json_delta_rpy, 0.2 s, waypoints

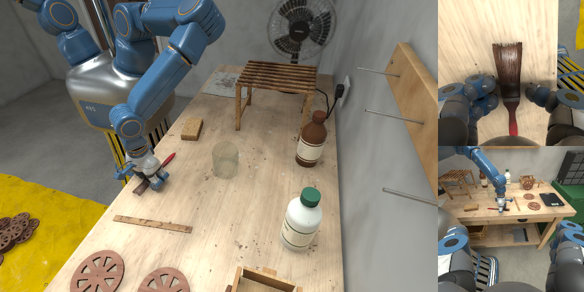R 440 -110 332, 5 93 -37, 100 -8 -6, 115, tips 0 -72 116, 15 70 117, -15 70 117. L 393 344 13, 0 0 -100, -18 -98 0, 35, tips 0 30 107, 15 -28 109, -15 -28 109. Camera 749 719 559, -69 -26 -68, -32 95 -4

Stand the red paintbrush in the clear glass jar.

{"right": {"position": {"x": 0.4, "y": 0.3, "z": -0.2}}, "left": {"position": {"x": 0.7, "y": 0.5, "z": -3.9}, "rotation": {"roll": 0.1, "pitch": -0.1, "yaw": 0.4}, "grip": 0.22, "thumb": {"thumb_x": 0.0, "thumb_y": -5.3, "thumb_z": 1.0}, "index": {"index_x": 0.0, "index_y": 6.5, "index_z": 0.1}, "middle": {"middle_x": 0.0, "middle_y": 5.1, "middle_z": 0.2}}}
